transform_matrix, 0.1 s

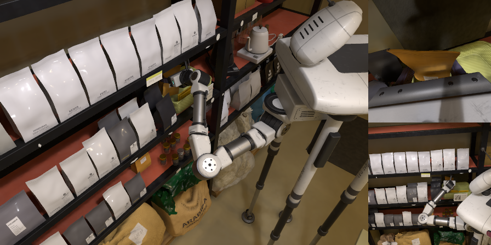R 673 -292 1202, 57 -71 -40, -78 -62 -1, 72. Camera 673 813 1954, -5 -72 -69, -100 6 0
matrix: 0.245 -0.783 0.572 0.673 -0.323 -0.622 -0.713 -0.292 0.914 -0.010 -0.405 1.202; gripper: 0.072

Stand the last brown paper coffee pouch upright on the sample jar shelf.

matrix: 0.202 -0.777 0.597 0.664 -0.261 -0.630 -0.731 -0.280 0.944 -0.008 -0.330 1.225; gripper: 0.071
